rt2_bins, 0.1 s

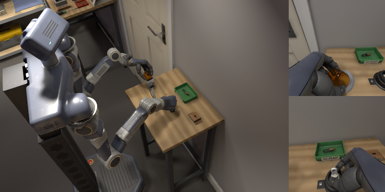R 512 -3 53, 17 61 -78, 96 -28 -1, 6, tips 16 32 124, 16 59 125, 7 45 63, -10 43 56, -22 42 51. L 465 179 100, 20 -55 -81, -94 -35 0, 33, tips 15 -22 124, 20 -71 126, 4 -69 126, -13 -63 121, -28 -65 109. Base. Camera 171 -856 1197, 15 63 -76, 93 -35 -10

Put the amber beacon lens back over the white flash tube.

0 128 128 128 128 128 128 233 128 127 128 128 129 128 128 128 128 128 128 128 128 128 128 128 128 128 128 128 128 207 128 128 128 128 128 128 128 128 128 128 128 128 128 128 128 128 128 128
